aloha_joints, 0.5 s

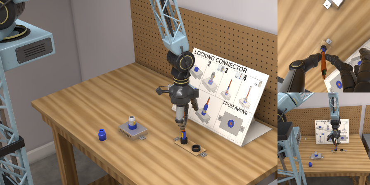R joints 45 64 7 103 -26 14 -49, 537 -390 101, 1 0 -100, 85 53 1, 5, tips 0 -17 175, 30 114 165, 0 12 177, -30 114 166. Torso joints 851. Camera -577 -1513 1071, 55 69 -46, 75 -65 -8
[0.792, 1.111, 0.129, 1.803, -0.460, 0.251, -0.849, 0.03, 0.000, -0.017, 0.175, 0.030, 0.114, 0.165, 0.000, 0.012, 0.177, -0.030, 0.114, 0.166, 0.851]

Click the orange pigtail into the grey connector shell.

[0.769, 1.021, 0.146, 1.950, -0.602, 0.208, -1.004, 0.00, 0.000, 0.006, 0.164, 0.030, 0.099, 0.174, 0.000, -0.022, 0.157, -0.030, 0.102, 0.173, 0.851]
